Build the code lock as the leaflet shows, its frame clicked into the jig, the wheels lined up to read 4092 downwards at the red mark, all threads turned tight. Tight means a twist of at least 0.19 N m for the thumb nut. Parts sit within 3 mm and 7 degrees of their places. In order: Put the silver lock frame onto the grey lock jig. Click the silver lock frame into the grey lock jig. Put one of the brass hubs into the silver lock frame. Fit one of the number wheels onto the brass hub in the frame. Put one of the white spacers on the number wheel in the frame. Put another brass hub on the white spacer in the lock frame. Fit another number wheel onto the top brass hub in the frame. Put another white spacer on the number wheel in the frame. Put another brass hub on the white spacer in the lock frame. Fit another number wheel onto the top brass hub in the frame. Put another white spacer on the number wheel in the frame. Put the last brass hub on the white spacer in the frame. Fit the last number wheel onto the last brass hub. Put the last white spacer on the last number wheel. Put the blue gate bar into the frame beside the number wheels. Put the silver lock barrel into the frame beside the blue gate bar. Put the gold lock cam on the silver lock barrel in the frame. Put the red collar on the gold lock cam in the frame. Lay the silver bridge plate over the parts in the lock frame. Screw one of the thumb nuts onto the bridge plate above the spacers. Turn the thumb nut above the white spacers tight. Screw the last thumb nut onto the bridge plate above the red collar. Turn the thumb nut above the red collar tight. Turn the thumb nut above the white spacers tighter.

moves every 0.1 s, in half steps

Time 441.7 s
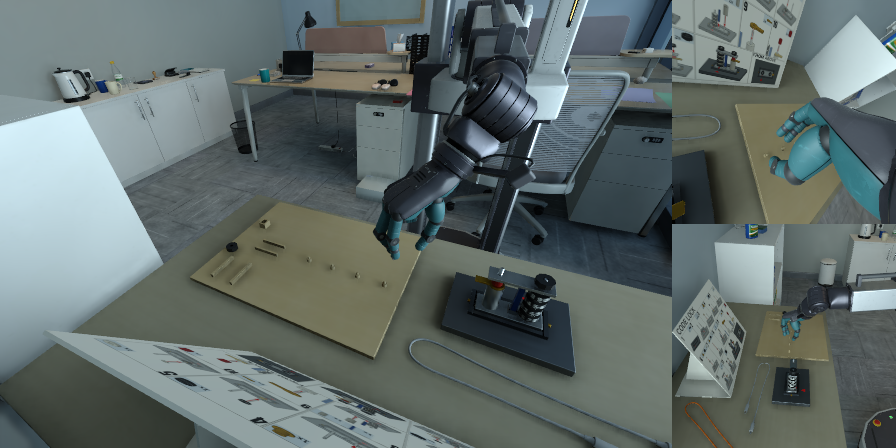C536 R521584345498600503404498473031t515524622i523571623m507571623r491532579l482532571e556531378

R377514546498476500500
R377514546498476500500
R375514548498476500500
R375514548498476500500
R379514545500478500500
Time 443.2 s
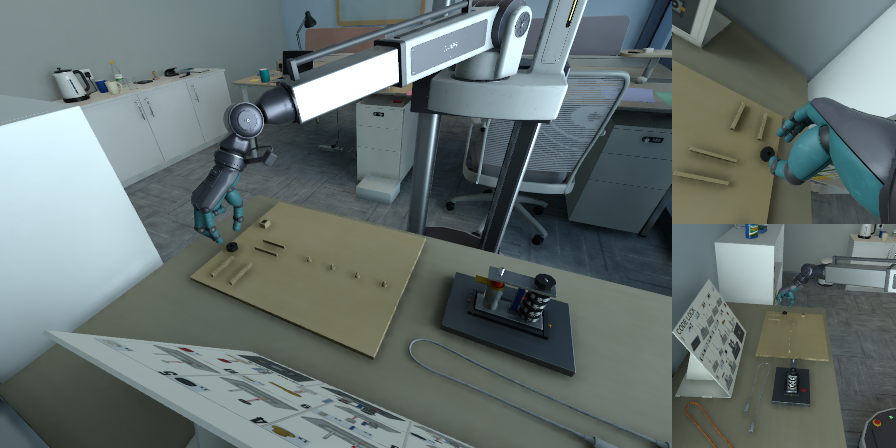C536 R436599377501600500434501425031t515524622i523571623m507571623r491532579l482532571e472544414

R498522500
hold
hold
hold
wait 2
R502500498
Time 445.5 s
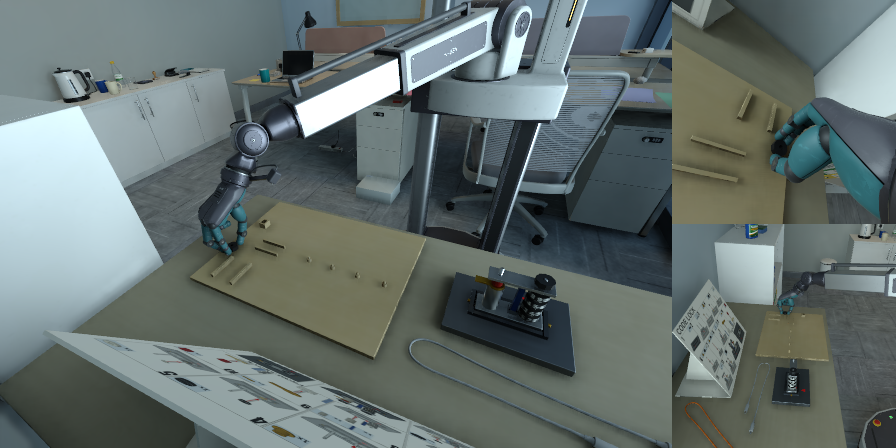C536 R437607377500600500434500425021t515528622i523563623m507565622r491532579l482532571e472551414

Ri500496499
Rt501503500i501500500
Rt501507499i500499500m500498500r500499496l501500498
Rl501499496
Ri499497500r500499496
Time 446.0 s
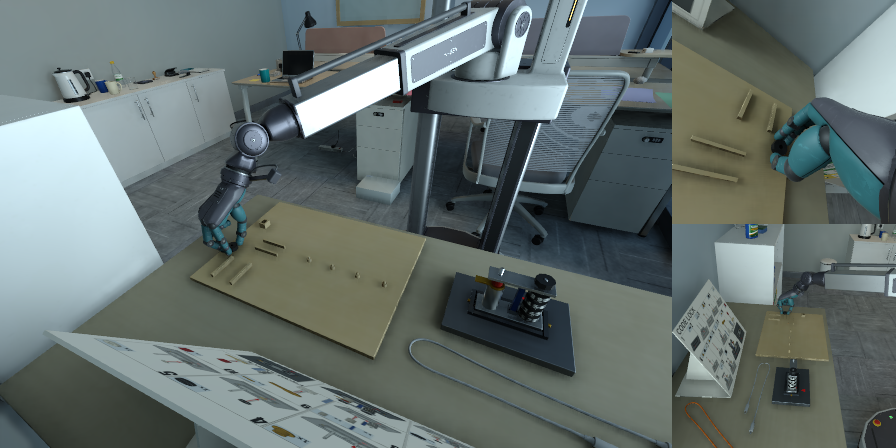C536 R437607377500600500434500425019t515530622i524563623m507564623r492531576l482532569e472551414

Rt500505499i499495499m499496499r500499496l501499496
Rt500506498r500499496l501499496
Rt501508498i499495499m500496499r500499496
Rt501509497r500499496l501500496
Rt501510498i499495499m500496499r500499496l501500496
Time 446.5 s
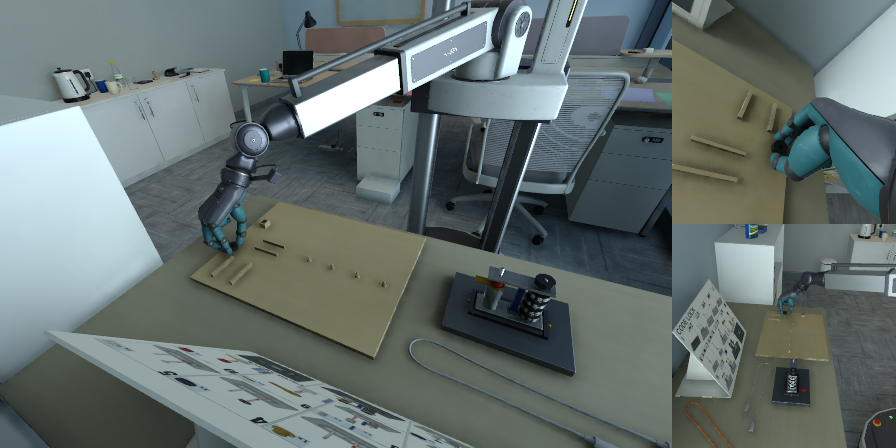C536 R437607377500600500434500425017t515530622i524561623m507563623r492529571l483531562e472551414

R500498498t501510497m500495498r500499496
R504484498r500499496l501500497
R514468495500496500500t501511497i499495499r500500496
R549466482500480500500r500500496l500501498
R586472467500466500500
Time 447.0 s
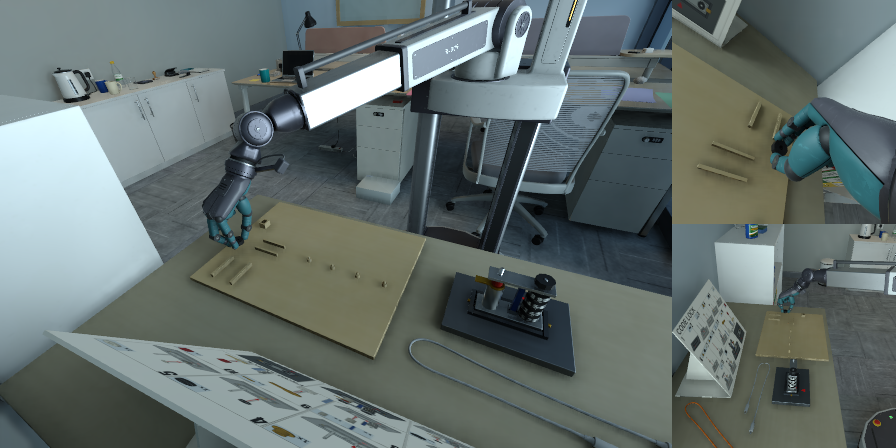C536 R444601374500600500442500418017t515530622i523561623m507563623r492529566l483531557e476547414

R609474457500458500500t501512496i499494498r500500497
R623474452500452498500t501513496m499494498
R629476452500450498500
R629476452500450498500
R629476452500450498500
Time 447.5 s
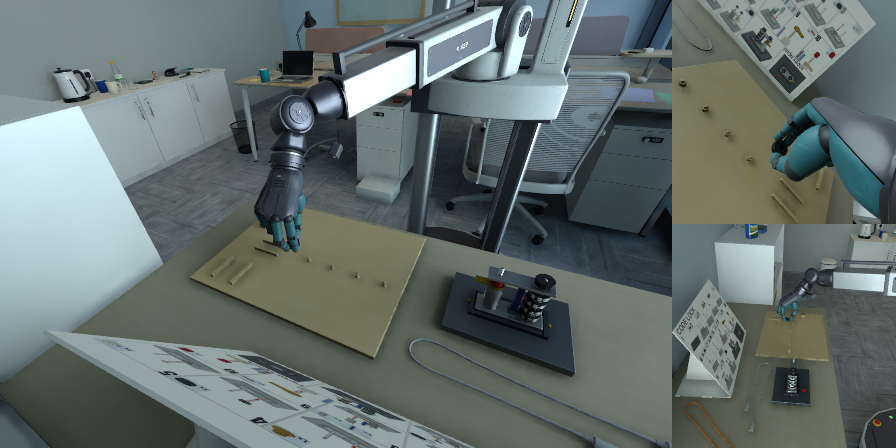C536 R478594362500600500483500401017t514530622i523561622m506563623r492529564l483531557e495540407

R627476452500450498500
R629476452500448498500
R629476452500450498500
R627476450500450498500
R629476450500450496500
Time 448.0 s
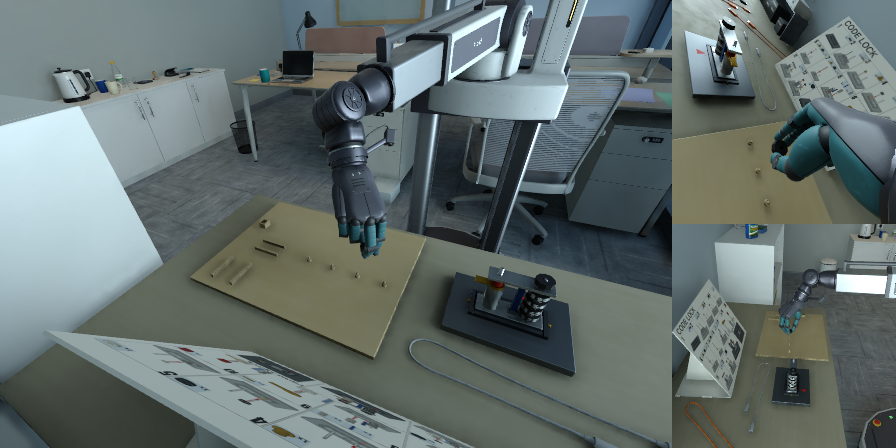C536 R513587349499600500530500405017t514530622i523561622m506563623r492529564l483531557e515534395

R627476452500450496500
R627476452500450498500
R627476450500450498500
R625476452500450498500
R613478457500454498500
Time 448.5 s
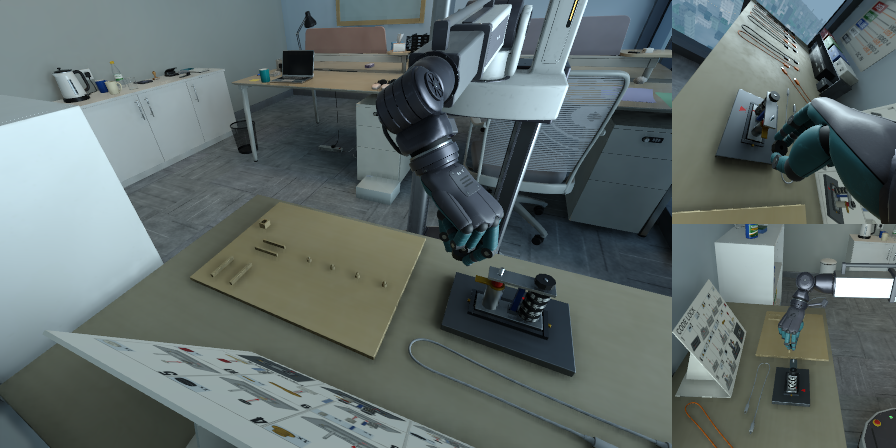C536 R547581336499600500570501428017t514530622i523561622m506563623r492529564l483531557e535529378

R596484465500462498500
R560500475500476498500
R527514488500490498500
hold
R500504500
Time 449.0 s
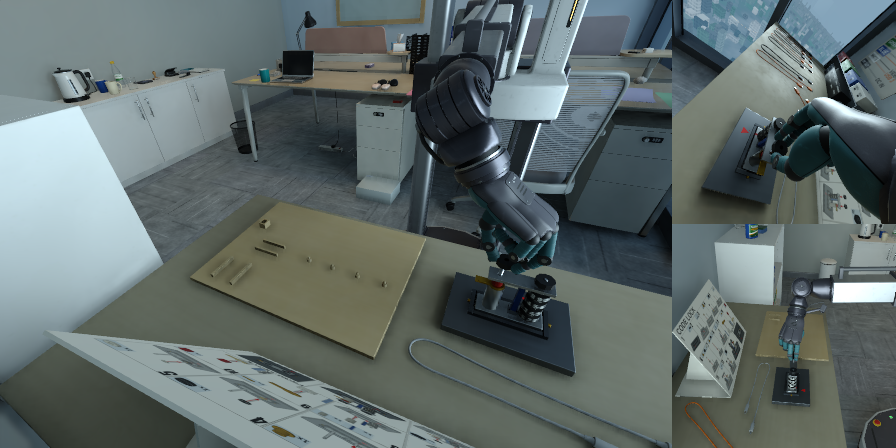C536 R559581332500600500580500439017t514530622i523561622m506563623r492529564l483531557e544529369

R498502500500500498500
hold
hold
hold
R496502500498500502500
R496504500
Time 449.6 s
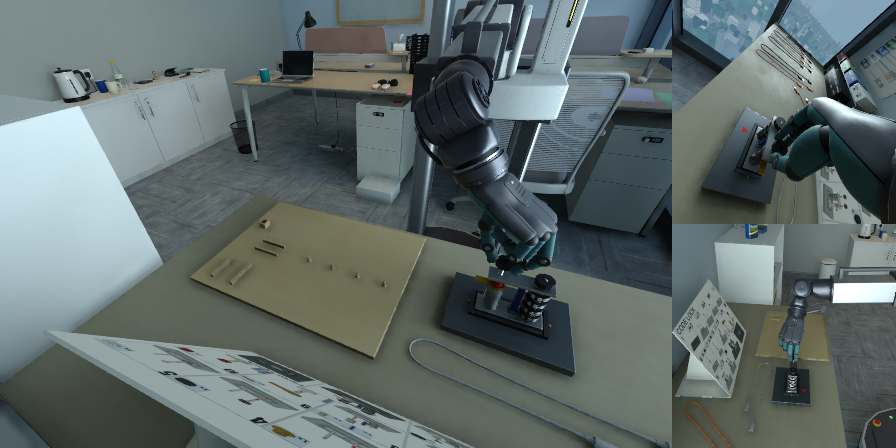C536 R558582332500600499580500439017t514530622i523561622m506563623r492529564l483531557e544529369

R498504500
R498504500
R498504500
hold
hold
R498500500
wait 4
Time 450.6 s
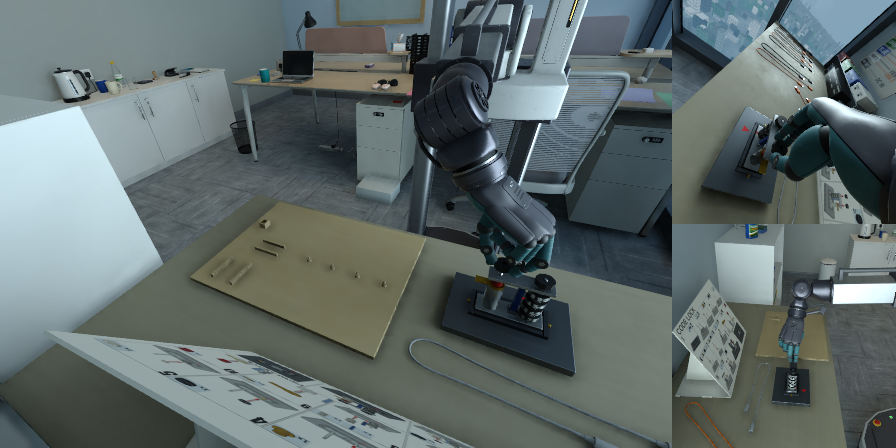C536 R558583332500600499580500439017t514530622i523561622m506563623r492529564l483531557e544530369

R496500502
hold
R498500500
Rt501509497i499496499m500495498
hold
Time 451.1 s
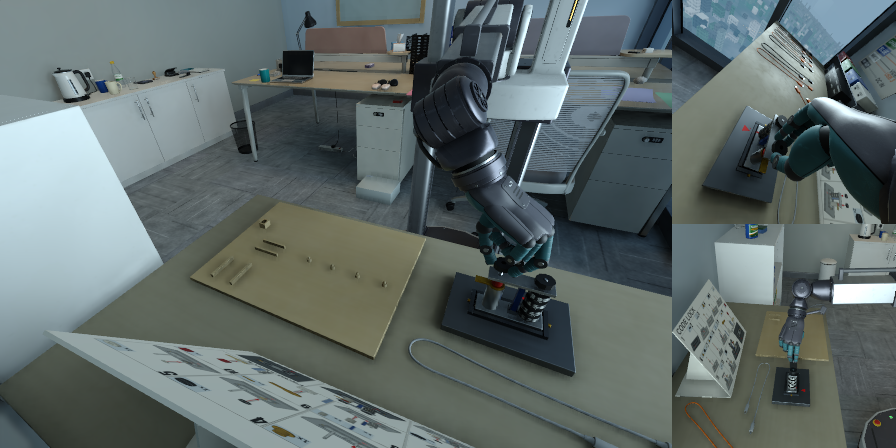C536 R558583332500600499580500439017t514530622i523561622m506563623r492529564l483531557e544530369

hold
hold
R498506500
R498512500
R498510500
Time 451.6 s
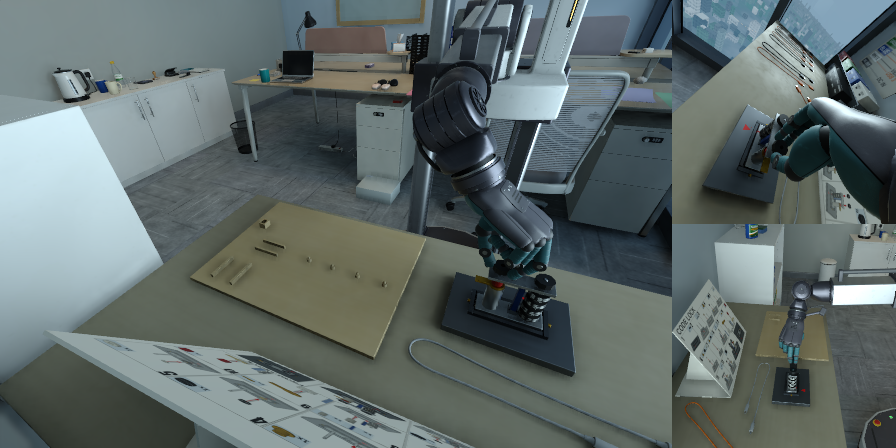C536 R558585332500600499580500439017t514530622i523562622m506563623r492529564l483531557e544531369

hold
Rt501510497i499494499m500494498
Rt501512496i499493498m500493497
R498502500500504500500
R498502500500528500500i499493498
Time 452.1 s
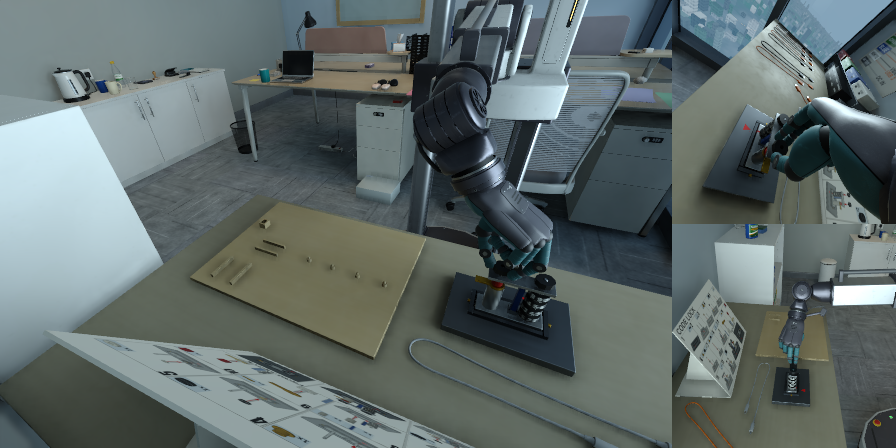C536 R558585332500600499577500436017t514531622i523561622m506563622r492529564l483531557e544532370

R498500500500558500500
R498502500500586500500
R498502498500602500500
R498502498500608500500
R496502498500610502500
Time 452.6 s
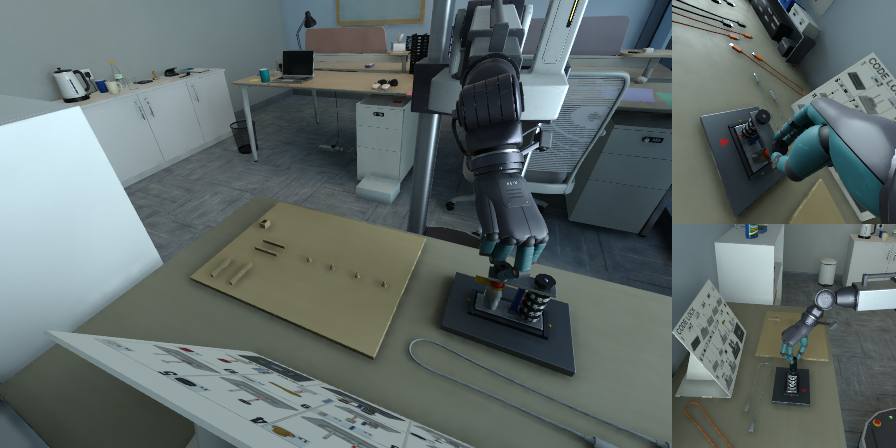C536 R558585332500600501501501400017t514531621i524562622m506563622r492529564l483531557e559531382

R496502498500606502500
R496502498498604502500
R496502498500606502500
R496502498500608502500
R496502498502610502500
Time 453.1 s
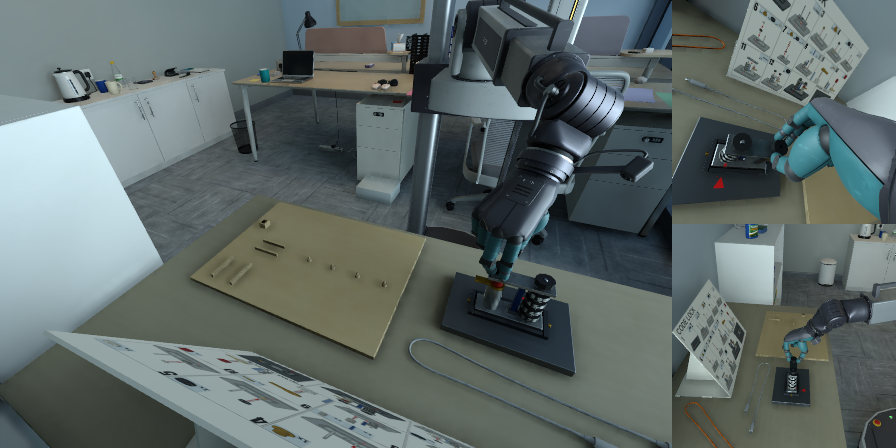C536 R558585332500600501416501446017t514530622i524561622m506562622r492529564l483531557e580531376

R494502500502610502500
R494502500502610502500
R496502500504608502500
R496502500504610500500
R496500502504608500500t502511497i499496499m500496498
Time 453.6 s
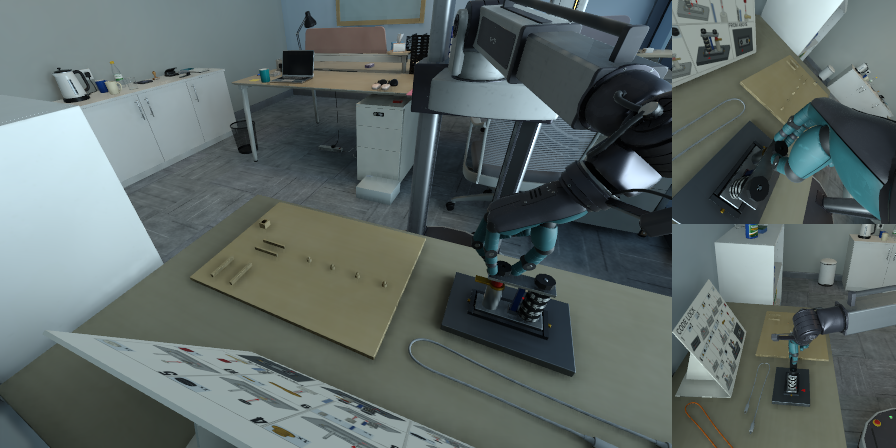C536 R557585332500600500410500544017t513529622i523560622m506562622r492529564l483531557e586532350

R496500502504594500500t501504499i500499500m500498500
R496500500504574500500t501500500i500501500m500501500r499500500
R498500500506520500500t501500500r500500501
R502498498510462501500t501500500i500502500m500501500r501500500
R502498500508424501500t501500500i500502500m500501500r500500499
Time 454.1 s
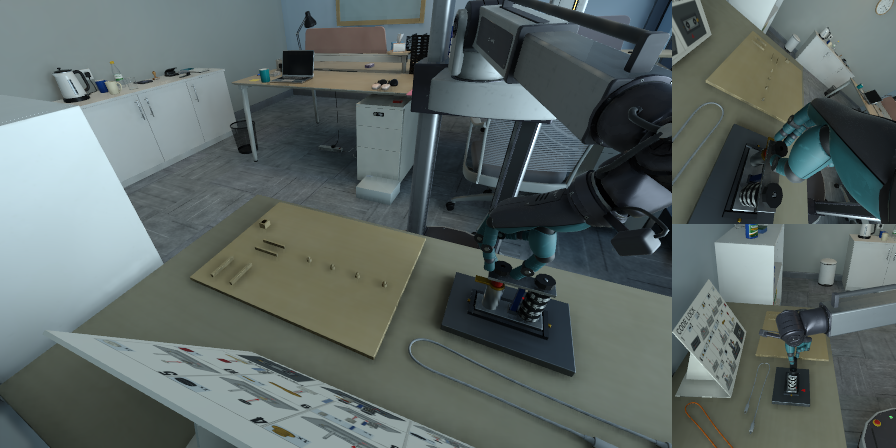C536 R557584332499600505420496560020t514527622i523562622m506563622r493529565l483531557e583532339

R502500500504404500500t500498500i500503500m500503500r500500499
R500500502500396500500
R500498502498394500500t499498499
R500498502498394500500t500500499i500502500m500502500r500500503l500500502
R500500502498396500500t500501500i500503501l500500507
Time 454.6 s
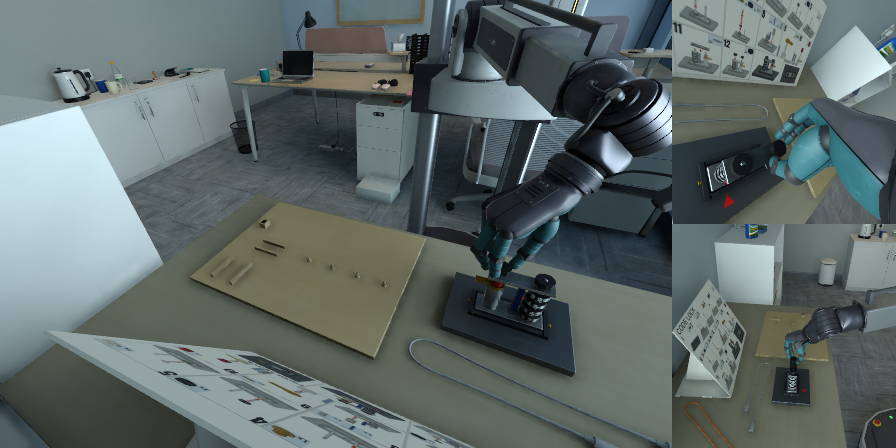C536 R558584332495600503405496469026t514525621i523565622m506567622r492529566l483531558e588532365

R500500502498396500500i500504501m500502501r499502509l500500506
R498500502498394500500t501501501l500500508
R498500502498396498500t501500500i500502500m500502500r499501505l500500504
R496500502498398498500m500501500r500501504
R494500502498400498500r500501503l500501502
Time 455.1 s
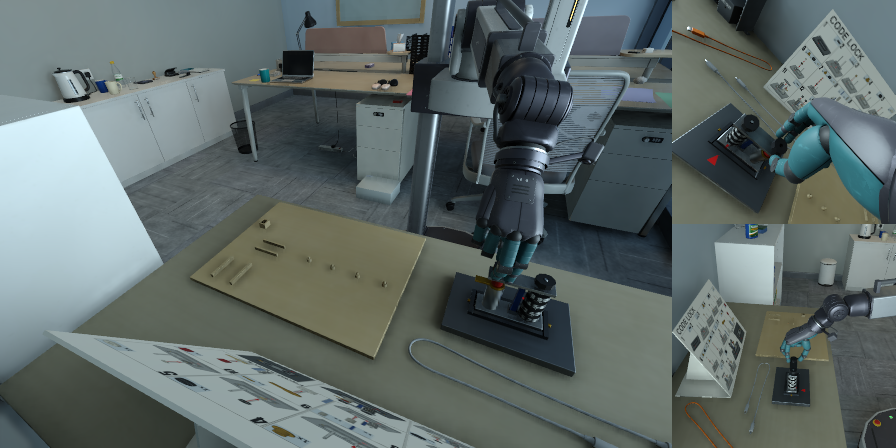C536 R558585332495600499472498404028t515526622i523569623m506569623r492530575l482531566e573532384

R494498500498402498500r500501503l500501502
R496498498498400496500l500501505
R498498498498396496500
R496498498498394496500
R496498498500394496500
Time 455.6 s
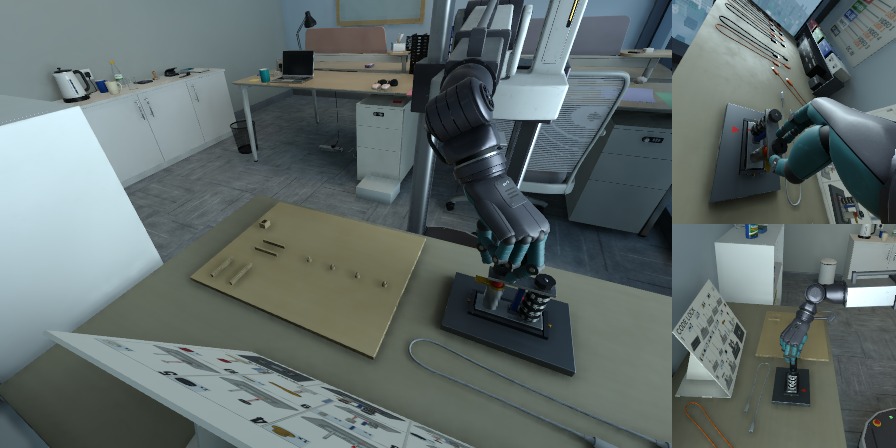C536 R558585333499600495563497422028t515526622i523569623m506569623r492531578l482532570e550532379

R498500498500394496500
R496500498500394496500m500499500
R496498498502406498500t500504500i500496500m500496500
R498498496502422498500i500495500m500495500
R500498498502468498500t500504500i500495500m500495500
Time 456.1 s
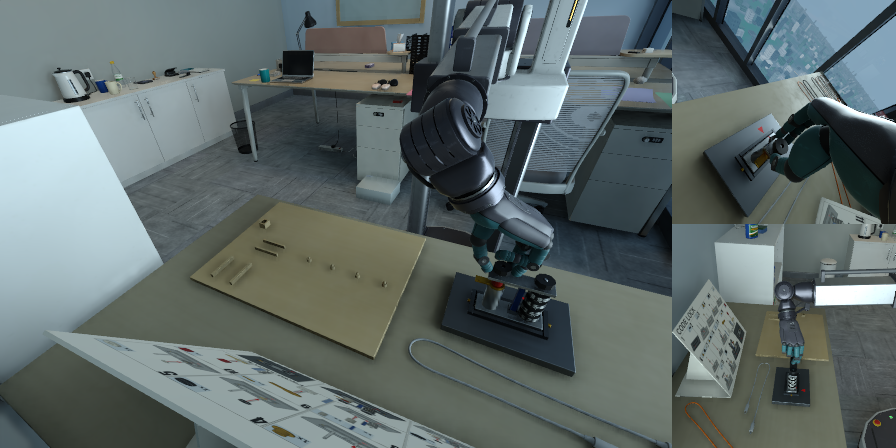C536 R558585332503600496599496490023t515528622i524566623m506566623r492531578l482532570e538533356

R498498498502526498500t500504500i500495499m501500500
R498498500500570498500t500504500i500499500m500501500
R498498502500594500500t500504500
R500498502500602500500t501502499i499497499m500497499
R500500500498604500500t502506498i499493499m500493498r500499497l500500498
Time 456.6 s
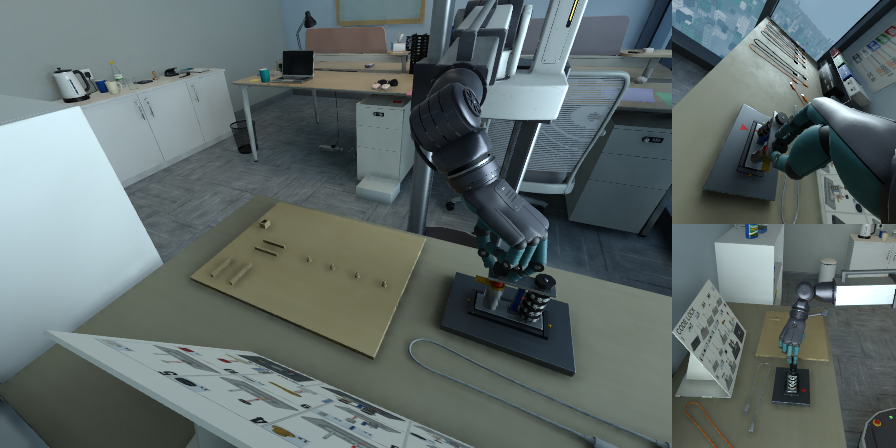C536 R558585332501600497569497427019t515532622i524565623m506566623r492531578l482532570e544532372

R500500500498604500500t502510496i499491498m500491497r500499496l501499496
R500500500498606500500i499493499l502499496
R500500500498604502500r500499496l502500496
R498500500498600502500r500499496l502500496
R498500498498600502500i498493498r500499496l501499496
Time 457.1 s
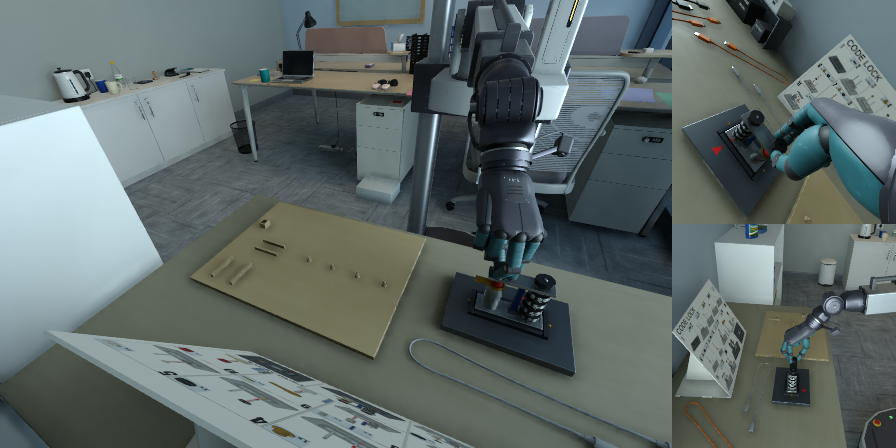C536 R558585332497600498479497402017t516532621i524564623m507564623r492530573l484531564e566532385

R500500498500598502500r500499496l501499496
R498500498500600502500m499495498r500499496l500499496
R498500498500604502500
R496498498500604502500t500510497r500499496l500500498
R496498498502606502500m500496499r500499496l500501498
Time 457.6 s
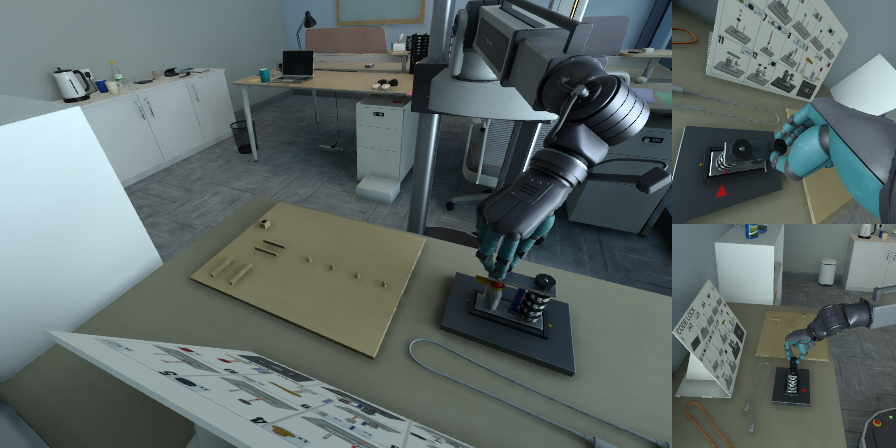C536 R558585332496600501412497453017t516531621i524563623m506563622r492529569l484530559e585532373

R496500498504606502500
R496500498504604502500t500511496r500500497
R496500498502604502500
R496500500502604500500i499496499m500498499r500501497
R496498500504596498500t501506499i500498500m500499500r500500499
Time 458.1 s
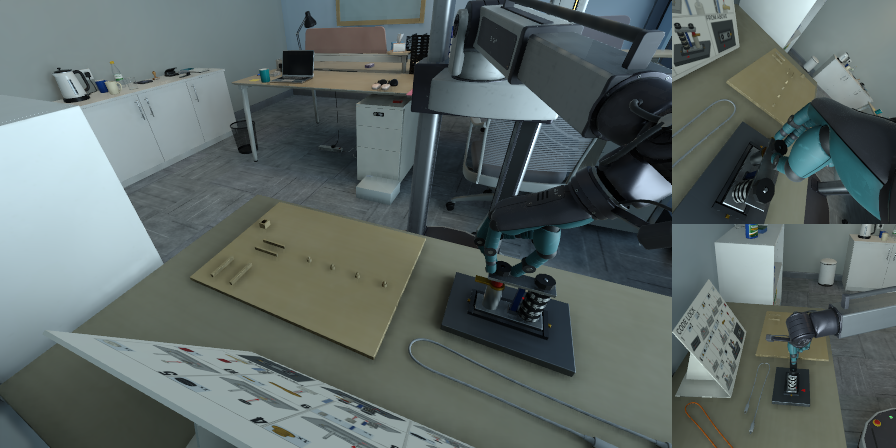C536 R558585332498600504417496556017t514530621i524562622m506562622r492528565l483531557e587533345

R496498500504580498500t501500500i500501500m500500501r500500501
R496498500504556500500m500501500
R496500500502526498500t501500500i500501500
R498500500t501500500i500502500m500501499
R498500500502500498500m500502500
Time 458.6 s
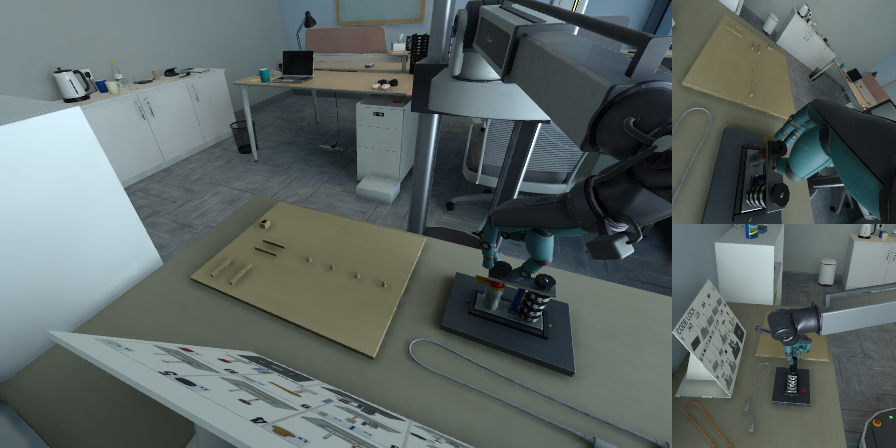C536 R558584332500600505440495580021t513528622i524563623m506563622r492528566l483531557e580533334

Rt502498499i500503500m500503500
Ri500502500
Rt502498499
R498500500500488500500t500499500m500501500l500500501
R500500500500460500500i500501500m500502500r499501504l499501504
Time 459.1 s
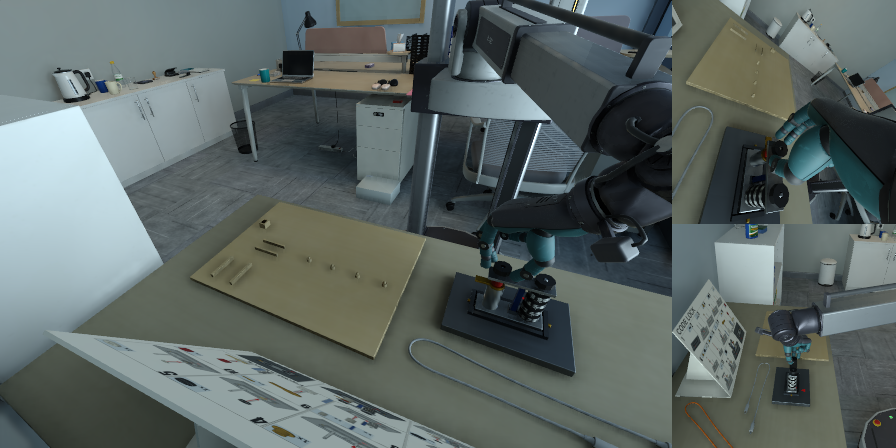C536 R557585332499600506434495575026t515525621i524566623m506567622r492528567l483531557e580533335

R500500500500432498500i500502500r499501506l499500508
R500500502500412500500m500502500l499501510
R498498502498400500500i500502500r500500505l500500506
R500498502498396500500r500501503
R500500502498394500500r500501503l500501502
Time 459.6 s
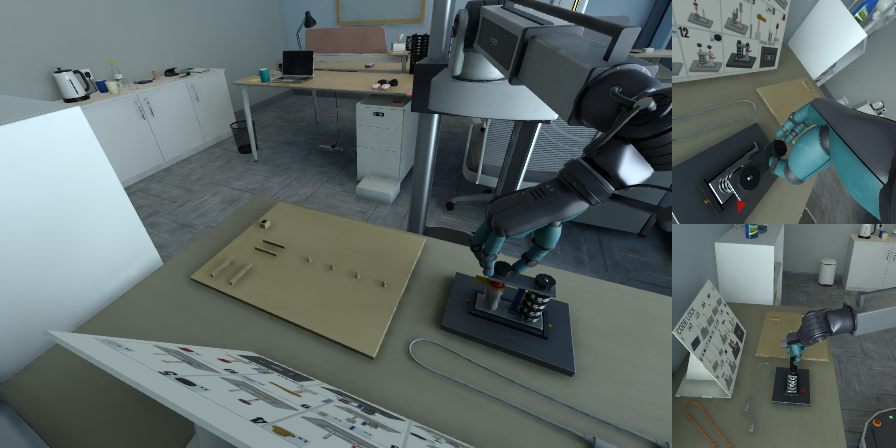C536 R558585332496600505400496498028t515525621i524569623m506569622r491530575l482531566e589532356

R500500502498394500500l500501502
R500500502498396500500r500501502l500501502
R498500502498394500500r500501502l500501502
R498500502498396498500l500500503
R496500502496400498500
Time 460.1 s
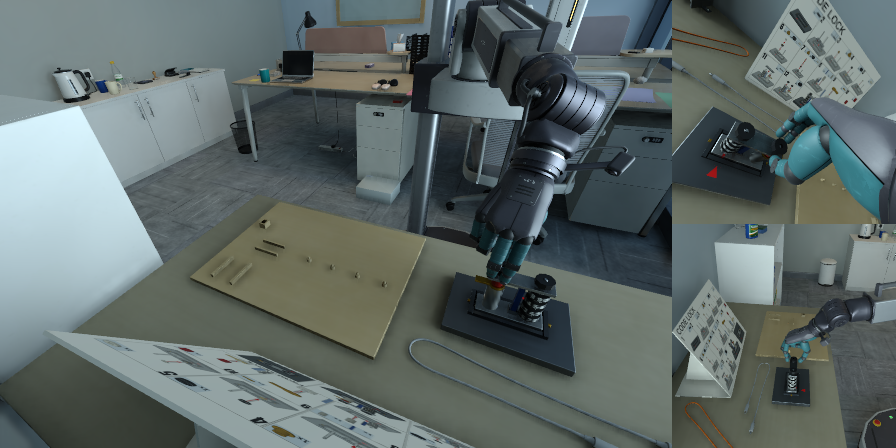C536 R558585332495600501446498416029t515525622i524569623m506569622r491531578l482532570e579532380

R496498502496400498500l500500501
R494498502498400498500l500500501
R494498500498400496500
R496500498498398496500
R496498498498396496500
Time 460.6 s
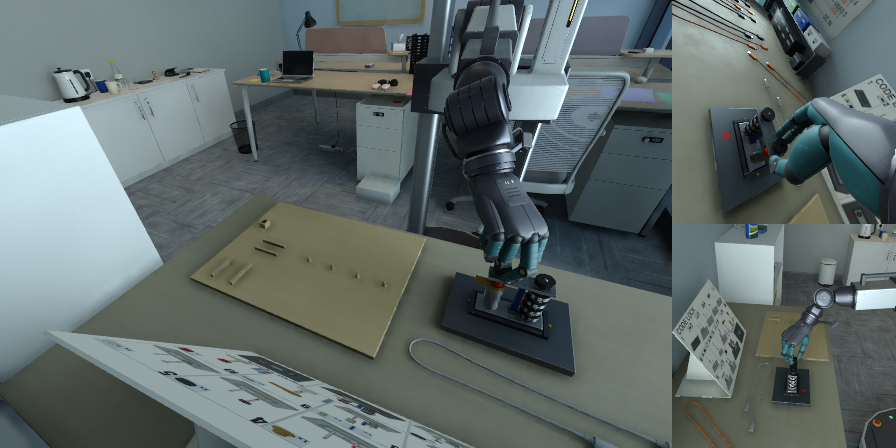C536 R558585332497600496529497404029t515525622i524569623m506569622r491531579l482532571e556532383

R496498498500396496500
R496500498500396496500
R496500498500394498500
R496500498500398498500t500502500m501499500
R498498498502414498500t500504500i500497500m501496500
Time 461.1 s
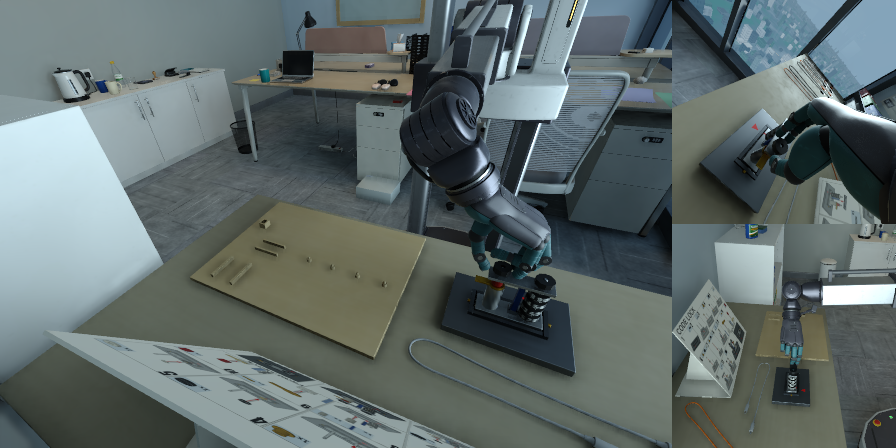C536 R558585332503600495597496477027t515526621i524569623m506568622r491531579l482532571e539533363

R498498498502442498500
R498500500502498498500t500504500m500496500
R498500502502552498500t500503500i500497500m500501500
R498498502502584498500t500503500
R500498500500598500500t500503500i500497500
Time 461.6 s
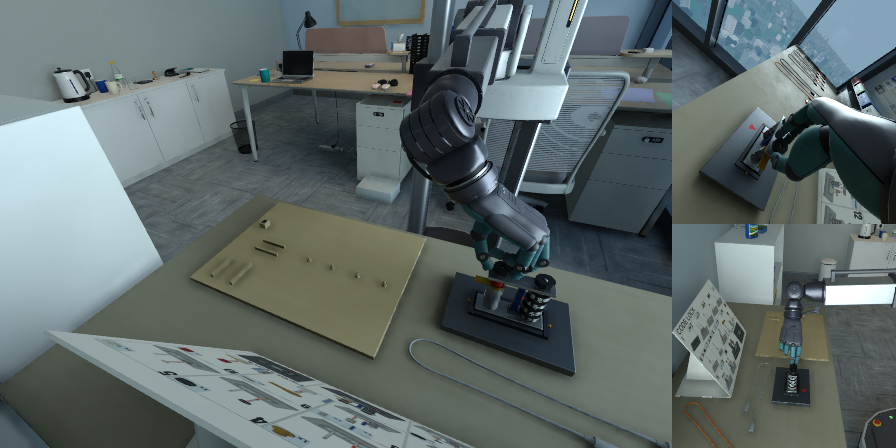C536 R557585332502600496587496450021t515531622i524565623m507567623r491531579l481532571e539533365

R500500500500604500500t500499500i500501500
R500500502498606500500t501504499i499499500m500497500r500500498l501500499
R500500500498606500500t501508497i499496499m499495499r500499496l501499496
R500500500498604500500t502511496i499494498m499494498l502499496
R500500500498602502500t502510497i499494499r500499496l502499496
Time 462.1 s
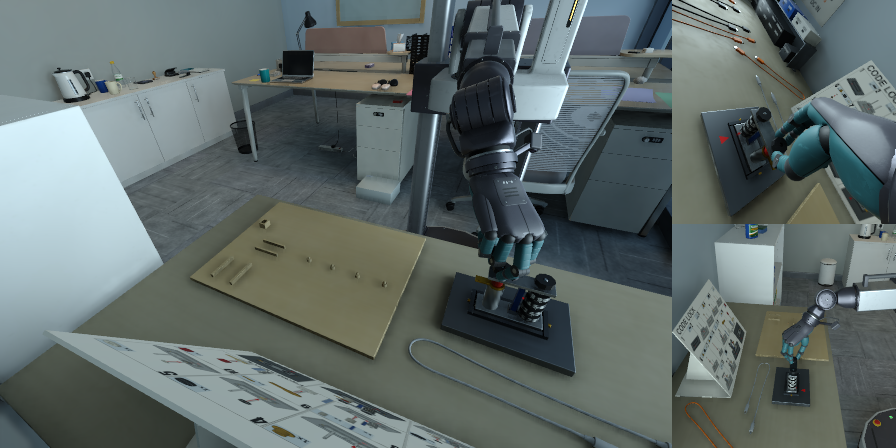C536 R558585333498600497507497400017t514533621i524565623m506564622r492530575l483531567e558532384

R502498498498600502500t502510497i499494499m500496499r500499496l502500496
R502498498498600502500i499493499r500499496l501500496
R500500496500600502500r500499496l501499496
R498500496500602502500r500499496l501499496
R498498496500604502500r500499496l501500496
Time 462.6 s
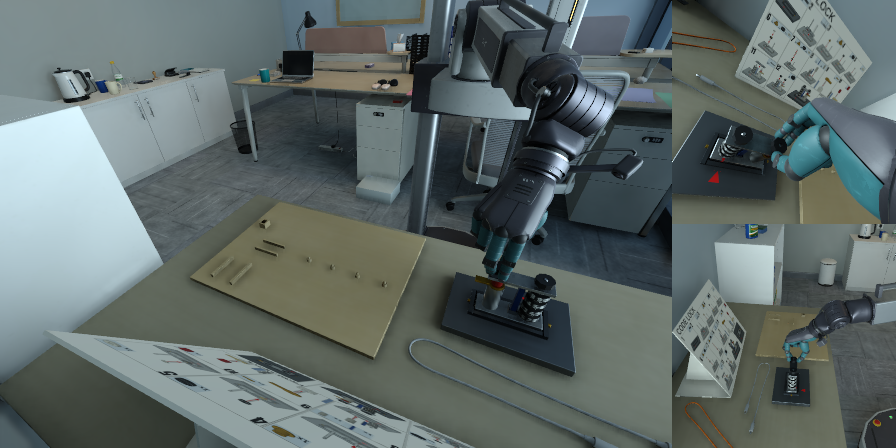C536 R558585333496600501423497436017t514532621i524564623m506563622r492529570l484530561e580532379

R498500496500606504500
R496500496500606504500t502511497i499495499r500499496l500500498
R496500496502606502500
R494500496502604500500r500500496l500500499
R494500496502604500500t503512496m500498499
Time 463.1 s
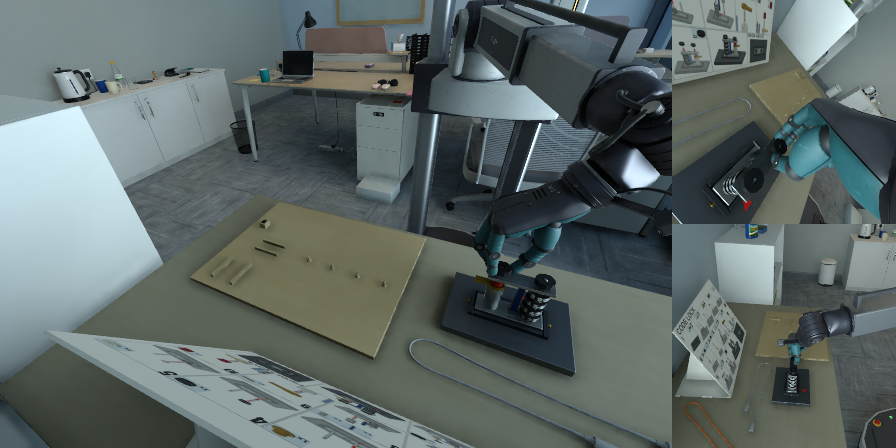C536 R558585332497600504402496520017t513531622i524563623m506563622r492528567l483530558e589533354

R494500498502604500500t503509497i499497499m500499499r500500498
R494498498504592500500t501503499i500499500m500499500r500500501
R494498498504568500500t501500500i500501500m500501500
R494500500502512500500t501500500
R496500500502458500500t501500500i500502500m500501500
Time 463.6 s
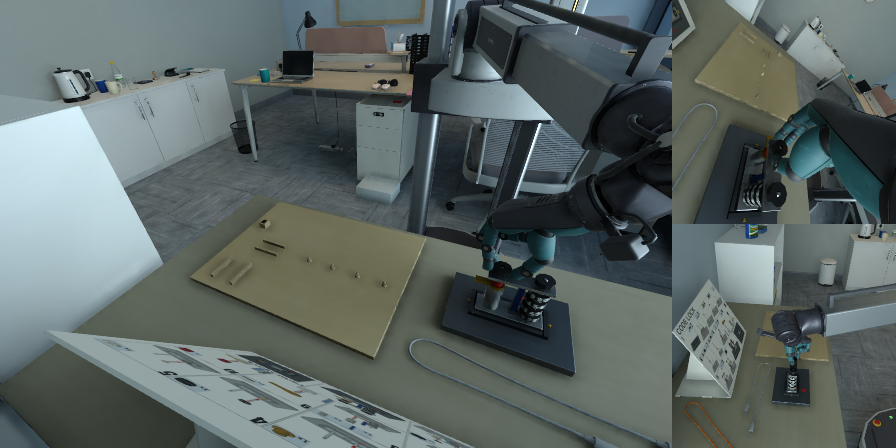C536 R558585332500600506432496573020t512528622i524564623m506564622r492528567l484531557e582533336

R498500500500422500500t501500500i500502500m500502500
R500500500500404500500t501499499i500504500m500504500
R500500502500396500500t501498499i500502500m500503500
R500500502498394500500
R500498502498396500500t500499500
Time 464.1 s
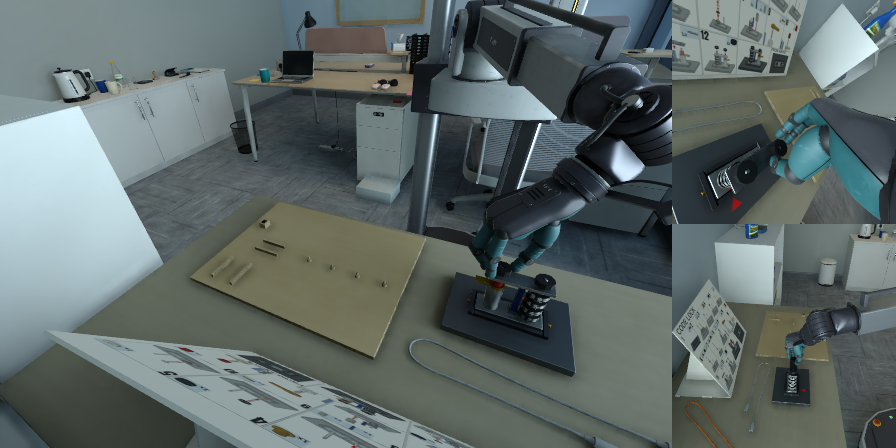C536 R558585332496600504401497486026t514526621i524567623m506567622r492528567l484531557e588533360

R498498502498396500500r500500501l500500502
R498500502496394500500i500501500m500501500r500500503l499500505
R498500502496396500500t501500500i500502500r500500505
R498500502498398498500m500502500r499503506l499501509
R496500502498400498500r499502505l500501506
